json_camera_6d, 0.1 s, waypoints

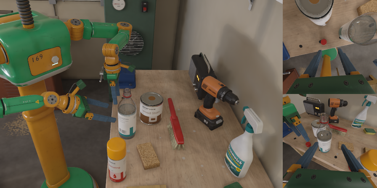R -125 70 918, 76 23 60, 40 56 -72, 80. L -111 16 1076, 5 83 55, -8 55 -83, 56. Camera 1665, 3 -80 -59
{"right": {"position": [-0.125, 0.070, 0.918], "rotation": [0.507, -0.795, -0.334, 0.403, 0.560, -0.723], "gripper": 0.080}, "left": {"position": [-0.111, 0.016, 1.076], "rotation": [0.996, 0.006, -0.090, -0.079, 0.554, -0.829], "gripper": 0.056}}

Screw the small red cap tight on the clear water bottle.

{"right": {"position": [-0.132, 0.068, 0.944], "rotation": [0.435, -0.840, -0.326, 0.489, 0.524, -0.697], "gripper": 0.080}, "left": {"position": [-0.099, 0.048, 1.124], "rotation": [0.994, -0.051, 0.092, 0.104, 0.583, -0.806], "gripper": 0.056}}
